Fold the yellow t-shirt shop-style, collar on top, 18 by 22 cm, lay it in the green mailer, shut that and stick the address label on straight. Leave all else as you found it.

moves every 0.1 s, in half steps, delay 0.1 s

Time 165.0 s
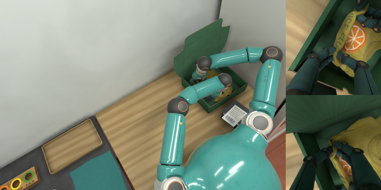C556 R544785451491597522597504523000t500493646i512509647m488511646e620710424 L561786421486596522548487587000t500516644i512499647m488499645e510712365

R495518496497500507500 L496518498495500508500
R495516496497500507500 L496516498496500505500
R499512498 L498512497498500504500
R499506498499500503500 L499508498
hold
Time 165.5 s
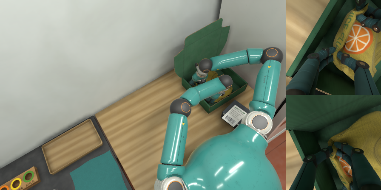C556 R543789450487597521597508523000t500493646i512509647m488511646e621711424 L560790420482596520548492587000t500516644i512499647m488499645e512715366

R500502500
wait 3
Ri500476488m500479490 Li500523486
R498500501t500520488i500483492m500485494 Lt500481491i500514491m500510493
Rt500502496i500498497m500498498 L497500499t500494498i500495497m500494499
Rt500489499i500508499m500507500 Lt500504501i500483499m500483501
R499500498t500487500i500510500m500509501 Lt500506502i500482500m500483502
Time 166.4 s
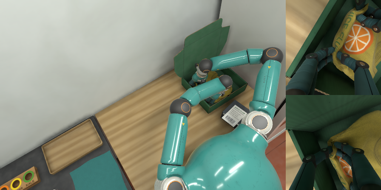C556 R543789450487597520597509523005t500489644i512511646m488512645e621711424 L560790420482596520548491587007t500515644i512492646m488491645e512715366

Rt500487501i500511500m500509501 Lt500508502i500484500m500485501
Rt500491501i500505501m500505501 Lt500504501i500493501m500494501
Rt500494500i500501500m500501500 Lt500501500i500497500m500499500
Rt500499500 Lt500499500
Rt500508498i500496499m500495499 Lt500495498i500503499m500503499
R497498499t500513497i500492498m500492498 L499498498m500503499
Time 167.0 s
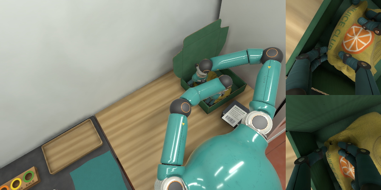C556 R543789450486597520597509523026t500476645i512519646m488519646e621711424 L560790420482596520548491587025t500521645i512479646m488479647e512715366

Rt500510497i500494498m500494498 Lt500496499
R497498499t500505499m500497499 L497498499
Rt500501500i500499500m500499500
Rt500498501i500501501m500500501
Rt500498501m500501501
